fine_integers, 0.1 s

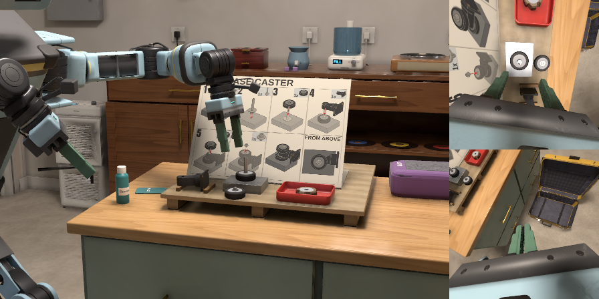R 515 -38 872, 41 49 -77, 76 -64 0, 4. L 494 478 818, 21 -1 -98, 9 -100 3, 64. Base. Camera 1309 -791 1154, -54 81 -23, 84 55 -1
51487,-3821,87223,-24617,-11436,-8854,430,49417,47821,81751,31035,1443,3286,6405,0,0,0

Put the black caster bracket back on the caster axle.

51464,-3821,87245,-24621,-11436,-8858,11,45038,45075,81266,30779,4459,2203,6405,-1,3,2
